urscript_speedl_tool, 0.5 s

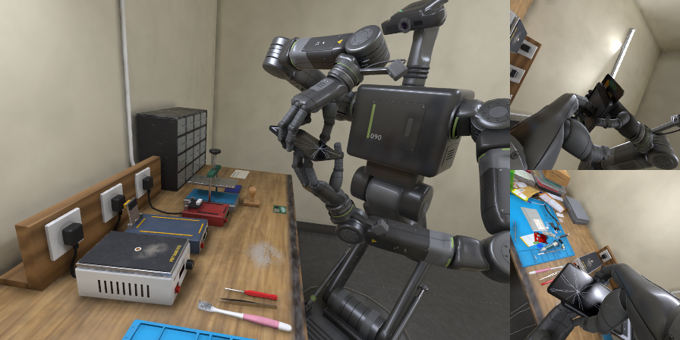R 118 103 533, -6 99 13, -92 -1 -39, 69, tips 14 5 124, 24 89 125, 6 90 126, -10 43 56, -22 41 51. L 164 116 560, -10 -97 22, 92 -1 38, 66, tips 15 -6 125, 20 -87 126, 4 -88 126, -13 -88 122, -27 -88 110. Camera 431, 3 31 95, 100 -9 0

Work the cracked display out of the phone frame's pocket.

speedl(in_tool([0.000, 0.000, 0.000, 0.00, 0.00, 0.00]), a=5) # right
rq_move(110) # right
set_thumb([0.003, 0.001, 0.000]) # right
set_index([0.000, 0.000, 0.000]) # right
set_middle([0.000, 0.000, 0.000]) # right
set_ring([0.000, 0.000, 0.000]) # right
set_little([0.000, 0.000, 0.000]) # right
speedl(in_tool([0.005, 0.002, -0.015, 0.00, 0.00, 0.00]), a=5) # left
rq_move(79) # left
set_thumb([0.000, 0.000, 0.000]) # left
set_index([0.000, 0.000, 0.000]) # left
set_middle([0.000, 0.000, 0.000]) # left
set_ring([0.000, 0.000, 0.000]) # left
set_little([0.000, 0.000, 0.000]) # left
